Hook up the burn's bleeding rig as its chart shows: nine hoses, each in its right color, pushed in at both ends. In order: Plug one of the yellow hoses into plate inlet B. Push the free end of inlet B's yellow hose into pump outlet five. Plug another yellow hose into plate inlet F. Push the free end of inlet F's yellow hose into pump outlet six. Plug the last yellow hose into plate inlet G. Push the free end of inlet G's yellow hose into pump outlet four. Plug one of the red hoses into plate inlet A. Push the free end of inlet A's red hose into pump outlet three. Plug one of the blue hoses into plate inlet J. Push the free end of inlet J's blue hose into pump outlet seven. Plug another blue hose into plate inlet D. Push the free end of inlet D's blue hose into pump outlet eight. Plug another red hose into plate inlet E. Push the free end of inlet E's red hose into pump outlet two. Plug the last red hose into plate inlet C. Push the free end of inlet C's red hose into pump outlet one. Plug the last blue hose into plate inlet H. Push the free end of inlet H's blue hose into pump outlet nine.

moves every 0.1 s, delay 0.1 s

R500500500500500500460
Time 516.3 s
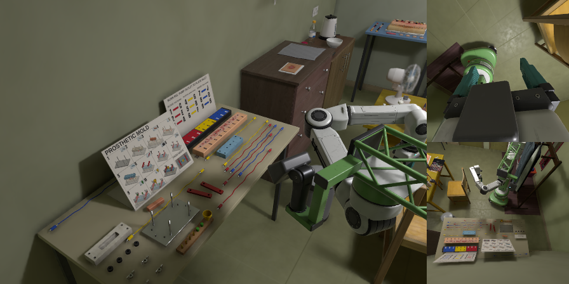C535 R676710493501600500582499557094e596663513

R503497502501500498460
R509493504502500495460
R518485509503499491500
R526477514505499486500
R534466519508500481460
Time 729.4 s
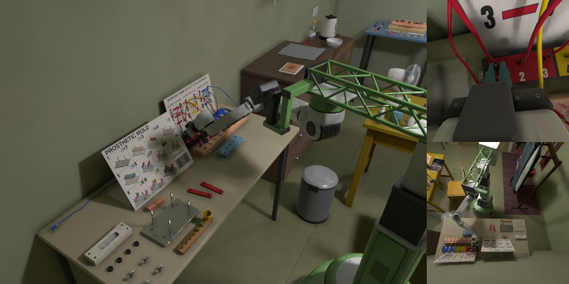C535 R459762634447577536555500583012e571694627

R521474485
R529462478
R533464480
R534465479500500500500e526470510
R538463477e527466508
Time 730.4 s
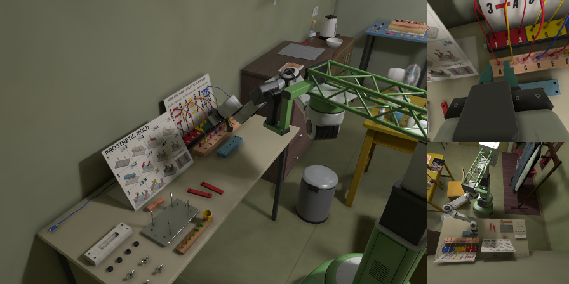C535 R492731615446576536556500583026e597672635

R546495507497508496500e535488501
R538497513497509496500e529489499
R529498516497510496500e521490498
R520498514498508497500e514492498
R513498510498505498500
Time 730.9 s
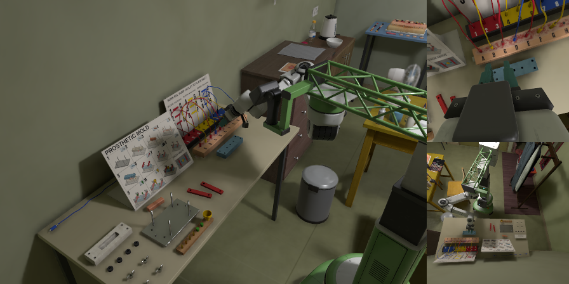C535 R512728617455580540566500575026e613665635

R506499506
hold
R500500500
hold
hold
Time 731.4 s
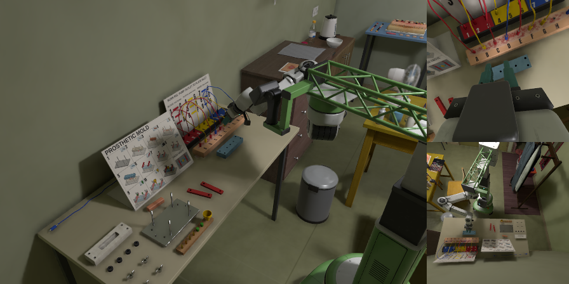C535 R517727621459582540571500570026e617664635

B501504503
B502512508
B502521514
B503529521
B504536526
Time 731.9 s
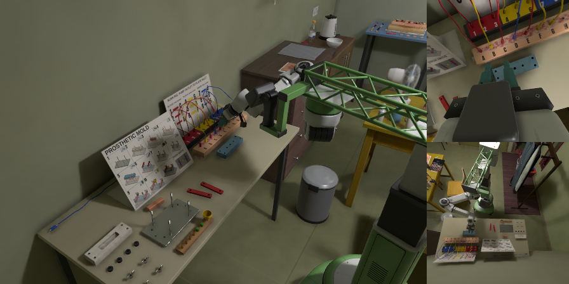C535 R511727617459582540570501572026e608664631

B505544531
B505551536
B506556540
B506560543
B506563545
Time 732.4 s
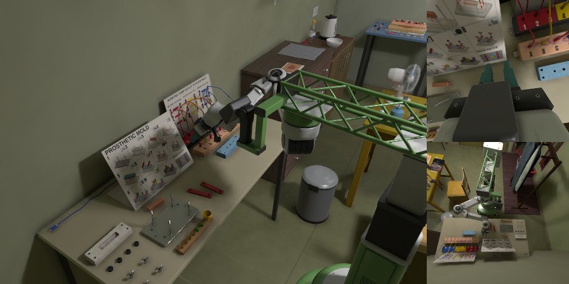C535 R477727583454582534561501580026e569664607

B506566546
B506567547
B506567548
B506565547
B506562544
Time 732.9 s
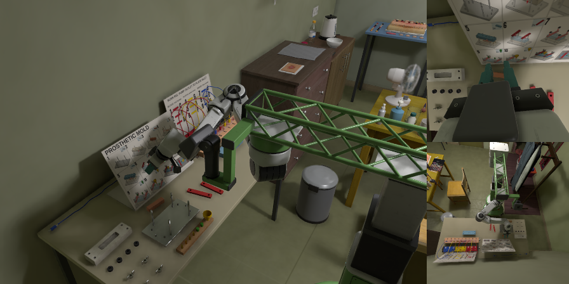C535 R433727525449582526545500589026e518664564

B506558541
B505554538
B505548534
B504541530
B504535524
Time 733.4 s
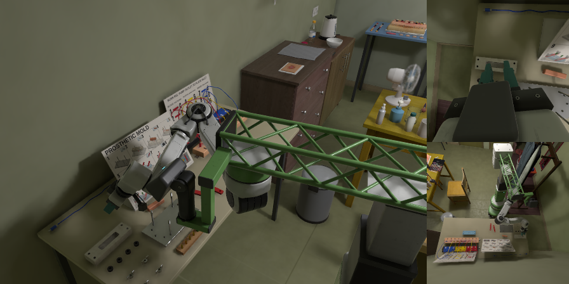C535 R405724465444581516530502595026e482664521

R491507493501500499500 B504529520
B501517512
B500506505
hold
hold
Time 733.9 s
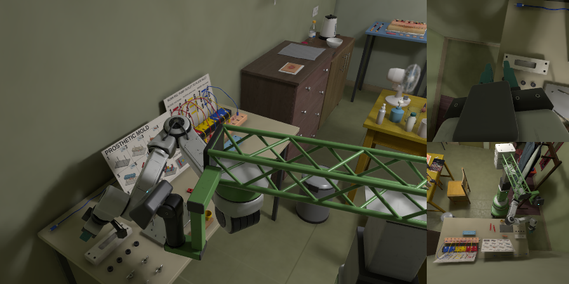C535 R393726438444582514523500597026e465664499

hold
hold
R493505497499503498504
R486508496498506496500
R476513495496510492500
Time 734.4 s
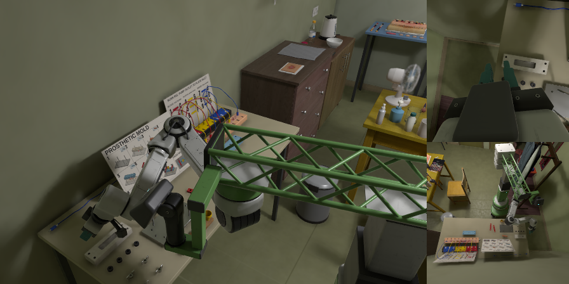C535 R393727439445582514524500597026e464665499

R468517494494515489500
R459520492492520486500e474506480
R454523493489524485500e472510476
R456523498486526487500e479516482
R462522504484527491500e489520492
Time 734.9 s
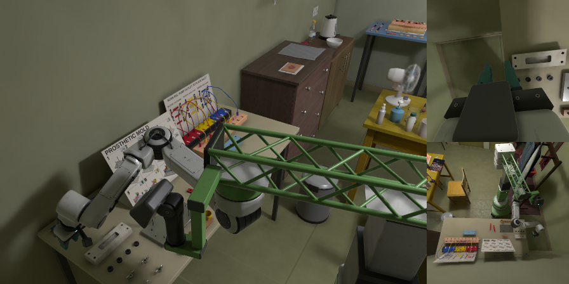C535 R377734436466593516550503587030e447670486

R469518512483527495500e503519506
R475516519481528499500e512518517
R480514525480528502500
R483514527480528503500
R484513528480528503500
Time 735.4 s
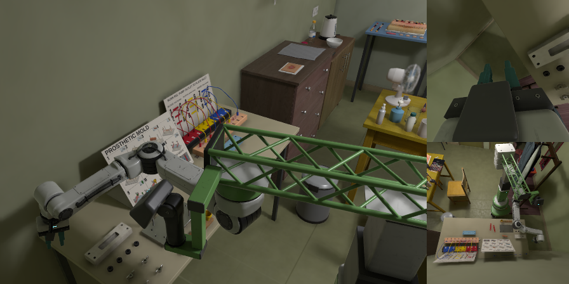C535 R359744443481598495589520542030e443682483

R484512529479529504500e529521529
R485513529479529504500e529522527
R485513530480528504500e528522524
R485513530480528504500e529523522
R485513530480528503500e527524518
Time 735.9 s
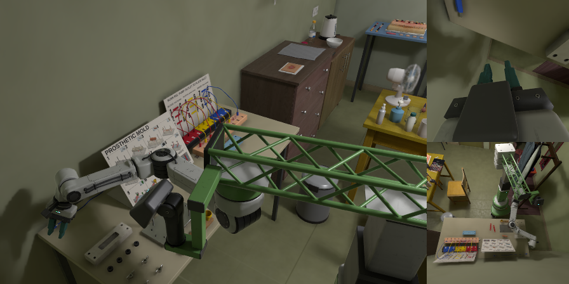C535 R352750458465590472593530481030e453696492

R485514530480528503500e527526515
R485514531480528504500e526524514
R487513531481528504500
R488513529482527503500
R489512525484523503500
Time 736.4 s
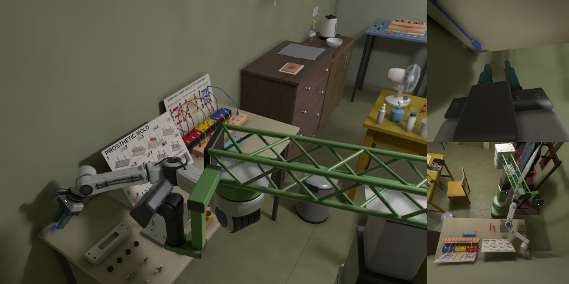C535 R345755474445576465570519431030e461709496

R491510521487518502500
R493508514491513502500
R495506509494508501500e512505506
R497504504497504500500e511500507
Re510499507
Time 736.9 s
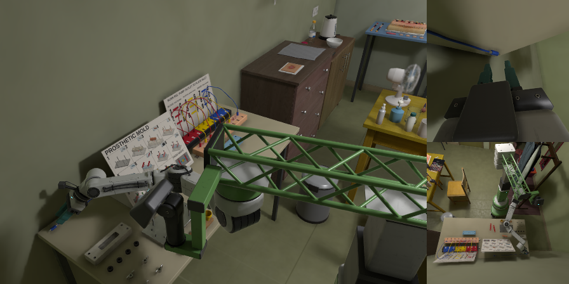C535 R341760485430565469541501409030e465717496

hold
hold
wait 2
R497504498
R496505497
hold
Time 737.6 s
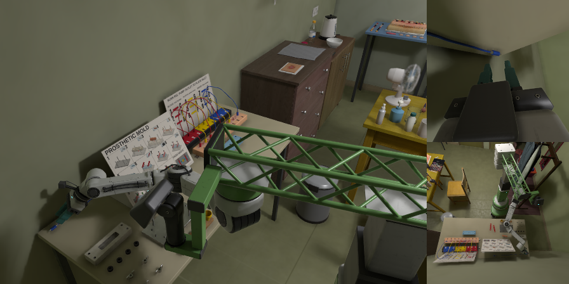C535 R341760486430565470539500408030e465717496

hold
hold
R494505500500498500500
R489508499500495500500
R484512498500493500500
R482516498500492500500
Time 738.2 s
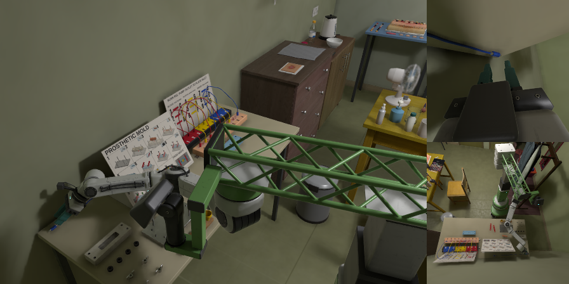C535 R338762485431564467542500409030e461717494

R486518497500494500500
R491517497
R495513499501499500500
R497510499
hold
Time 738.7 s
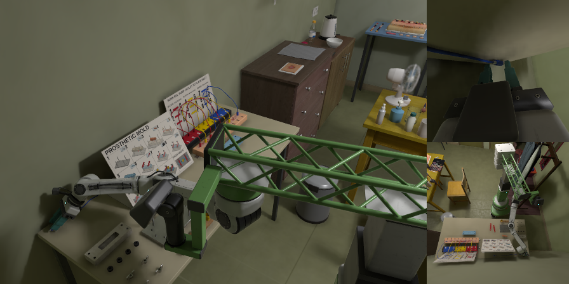C535 R333769484433564462550500413030e452717484

R498504500
hold
R498503500500500500470
hold
hold
hold
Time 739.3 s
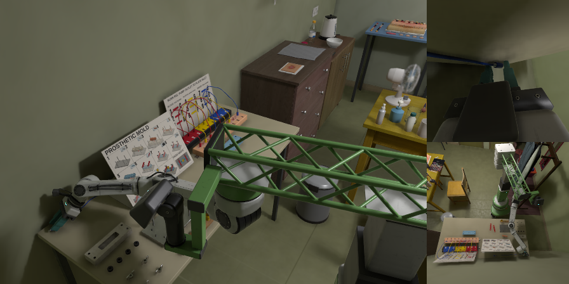C535 R333770484433564462550500414026e451718484

hold
hold
hold
hold
R498499500
R499495500500500499500
